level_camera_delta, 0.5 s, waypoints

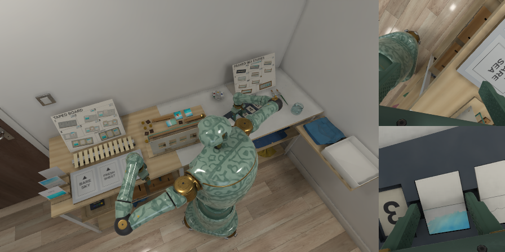R 383 1355 1046, 15 98 -11, -80 5 -60, 64. L -290 1167 464, -1 100 0, -75 -1 67, 110. Base. Camera 1382, -1 82 58, 100 1 0

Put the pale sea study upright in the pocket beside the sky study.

R423432495501474503497 L500500500 B500500500
